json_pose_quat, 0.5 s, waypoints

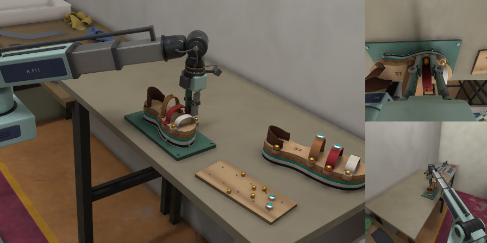R 553 -464 95, 1 0 -100, 0 -100 0, 18. Base. Camera -331 -1505 795, 56 68 -48, 80 -60 7
{"arm": {"position": [0.553, -0.464, 0.095], "rotation": [0.001, -1.000, -0.001, -0.003], "gripper": 0.018}, "base": [0.000, 0.000, 0.000]}

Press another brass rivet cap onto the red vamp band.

{"arm": {"position": [0.553, -0.464, 0.104], "gripper": 0.021}}
